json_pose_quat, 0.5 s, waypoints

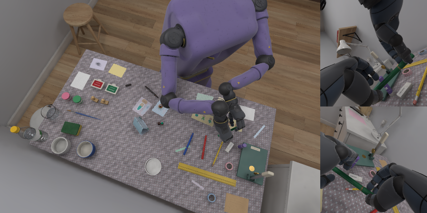R 653 -220 121, 0 0 -100, 100 1 0, 6, tips 17 27 105, 26 49 106, 7 49 106. L 644 -131 109, 59 -8 -80, -80 -6 -59, 21, tips 17 -22 105, 26 -59 106, 7 -59 106. Camera 672 -563 1008, -31 13 -94, 42 91 -1
{"right": {"position": [0.653, -0.220, 0.121], "rotation": [0.001, -0.705, -0.709, 0.000], "gripper": 0.006, "thumb": [0.017, 0.027, 0.105], "index": [0.026, 0.049, 0.106], "middle": [0.007, 0.049, 0.106]}, "left": {"position": [0.644, -0.131, 0.109], "rotation": [0.186, -0.682, 0.659, -0.256], "gripper": 0.021, "thumb": [0.017, -0.022, 0.105], "index": [0.026, -0.059, 0.106], "middle": [0.007, -0.059, 0.106]}}

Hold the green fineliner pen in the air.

{"right": {"gripper": 0.000, "thumb": [0.017, 0.035, 0.103], "index": [0.026, 0.044, 0.104], "middle": [0.007, 0.047, 0.105]}, "left": {"position": [0.651, -0.131, 0.100], "rotation": [0.162, -0.688, 0.651, -0.275], "gripper": 0.022, "index": [0.026, -0.059, 0.107], "middle": [0.007, -0.059, 0.107]}}
